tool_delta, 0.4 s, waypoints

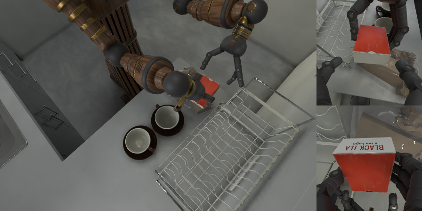R 127 629 304, 45 84 29, -73 16 66, 76, tips 0 -50 145, 23 44 147, 0 44 147, -23 43 147. L 188 593 366, -46 64 -62, -77 5 63, 100, tips 0 59 145, 23 -101 131, 0 -58 146, -23 -101 131. Camera 781, -7 93 37, 100 7 0

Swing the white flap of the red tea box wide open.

R499501501500500500485t500511500i500493500m500493500r500494500 L499500500500500500496t500497500i500498498m500504500r500498498
